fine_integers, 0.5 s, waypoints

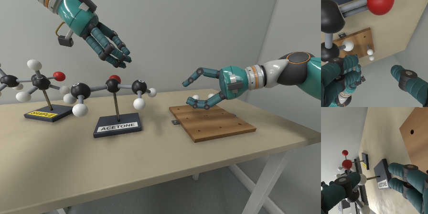R 565 -75 922, 31 89 -33, -10 -31 -94, 38, tips 0 -28 145, 12 27 147, -12 28 146. L 560 118 1027, 40 -63 -67, 91 15 40, 44, tips 0 31 145, 12 -30 147, -12 -29 147. Base. Head 2 24. Camera 198 3 1031, 91 3 -40, 4 -100 0
56459,-7459,92151,-18877,3129,-2331,3767,0,-2765,14527,1151,2669,14665,-1152,2753,14633,55955,11797,102713,16332,16342,-2312,4350,0,3114,14545,1151,-2962,14677,-1152,-2930,14679,0,0,0,363,4157

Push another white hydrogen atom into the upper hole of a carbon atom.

60024,-17292,90726,-21359,-2511,-10635,3817,0,-2730,14524,1152,2637,14656,-1152,2787,14616,61479,12208,104595,16193,16552,-2057,4321,0,3127,14541,1151,-2992,14652,-1152,-2973,14645,-19,-36,1,262,4045
